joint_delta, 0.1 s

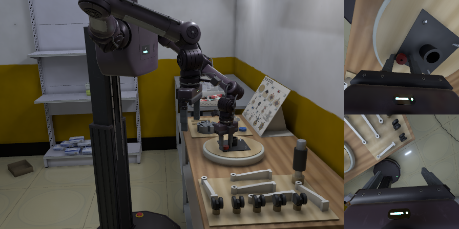R joints -43 126 31 112 -64 17 139, 442 -321 337, 0 0 -100, 0 -100 0, 110. L joints 42 28 -67 74 -73 -38 83, 453 133 64, 0 0 -100, 62 78 0, 40. Torso joints 850. Base. Camera 798 -1302 693, -38 88 -30, 92 39 -3

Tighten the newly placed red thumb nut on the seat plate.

L493497512498495492550460 B500500500
